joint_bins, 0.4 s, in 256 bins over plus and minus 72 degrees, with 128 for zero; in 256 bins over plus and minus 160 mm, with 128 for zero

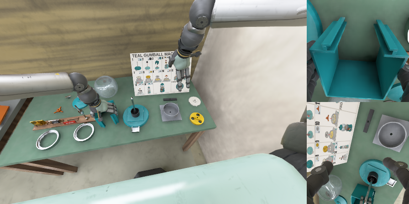R joints 125 40 -119 109 -67 5 -37, 590 -207 336, 34 2 -94, -91 -25 -34, 78, tips 0 -49 145, 23 102 129, 0 47 147, -23 102 129. L joints 98 38 -123 102 -57 -8 69, 550 223 104, 17 0 -98, -12 99 -2, 115, tips 0 68 146, 23 -66 147, 0 -65 147, -23 -65 147. Torso joints 726. Base. Camera 126 -12 725, 59 -10 -80, -17 -99 0

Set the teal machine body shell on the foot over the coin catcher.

128 128 128 128 128 128 128 159 128 128 128 128 128 128 128 128 128 128 128 128 139 131 134 136 117 135 131 203 128 128 128 128 128 128 128 128 128 128 128 128 128 128 128 128
